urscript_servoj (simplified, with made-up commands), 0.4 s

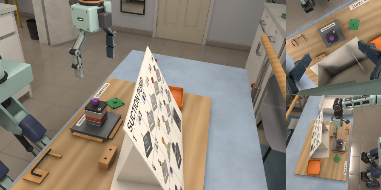R joints -3 12 -5 95 3 72 9, 487 -5 248, 1 3 -100, 20 98 3, 138. Torso joints 280. Base. Camera 778 -587 569, -20 82 -54, 96 27 6
servoj([-0.0438, 0.2140, -0.0837, 1.6571, 0.0475, 1.2629, 0.1532])
rq_move(0)
set_torso([0.280])
set_base([0.000, 0.000, 0.0000])

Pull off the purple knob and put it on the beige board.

servoj([-0.0303, 0.2483, -0.0592, 1.7506, 0.0289, 1.1462, -0.0331])
